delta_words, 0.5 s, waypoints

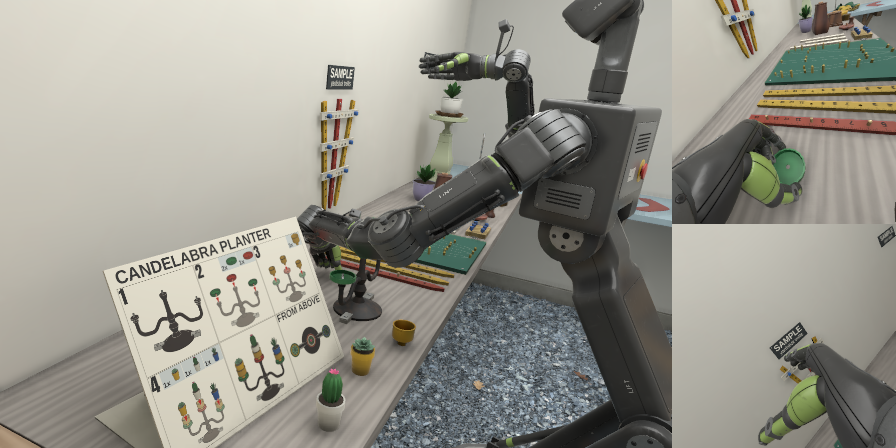R 259 -24 1478, -96 23 -16, -20 -13 97, 96, tips 15 -12 123, 21 106 124, 4 106 125, -13 107 122, -28 104 102. L 61 531 1282, 41 91 4, 10 -1 -99, 34, tips 16 -12 124, 15 -80 125, 6 -43 75, -10 -40 66, -22 -39 60. Base. Camera 545, 3 29 96, 100 -9 0

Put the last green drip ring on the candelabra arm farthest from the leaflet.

R right 0 L right 0 cw 1 close 17t501486498i501515498m500500497r500500497l501500497 B500500500
